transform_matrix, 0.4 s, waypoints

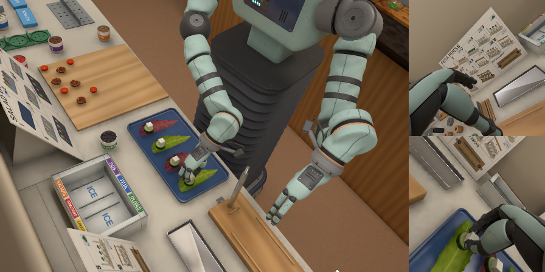R 475 140 42, 0 0 -100, 99 -16 0, 12, tips 12 26 105, 18 51 106, 4 51 105. L 506 403 285, 0 0 -100, -100 0 0, 81, tips 13 10 103, 18 -89 104, 3 -90 105. Base. Camera 963 445 908, -55 -34 -76, -68 71 17
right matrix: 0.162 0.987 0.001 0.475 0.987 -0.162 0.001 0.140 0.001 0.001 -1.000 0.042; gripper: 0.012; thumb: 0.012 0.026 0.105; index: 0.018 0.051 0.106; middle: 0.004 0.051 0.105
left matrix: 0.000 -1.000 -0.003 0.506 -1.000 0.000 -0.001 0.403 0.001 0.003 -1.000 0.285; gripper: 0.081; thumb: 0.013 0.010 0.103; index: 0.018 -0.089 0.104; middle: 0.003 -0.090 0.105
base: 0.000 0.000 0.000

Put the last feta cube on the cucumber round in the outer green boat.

right matrix: 0.162 0.987 0.003 0.475 0.987 -0.162 0.002 0.140 0.002 0.002 -1.000 0.038; gripper: 0.000; thumb: 0.012 0.028 0.104; index: 0.018 0.049 0.105; middle: 0.004 0.050 0.105
left matrix: 0.000 -1.000 -0.003 0.506 -1.000 0.000 0.000 0.403 0.000 0.003 -1.000 0.285
